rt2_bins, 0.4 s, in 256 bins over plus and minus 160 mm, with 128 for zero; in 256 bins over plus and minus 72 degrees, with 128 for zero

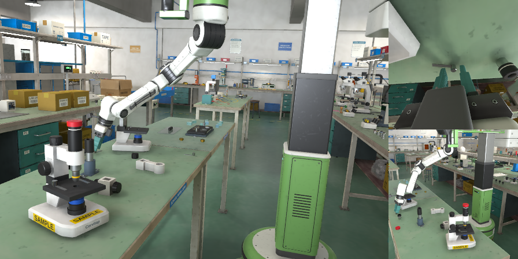R 874 -26 30, 33 6 -94, -19 98 0, 30. Base. Camera 41 1289 422, 25 -95 -19, -96 -26 5

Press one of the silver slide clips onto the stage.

0 131 128 121 128 128 128 254 128 128 128
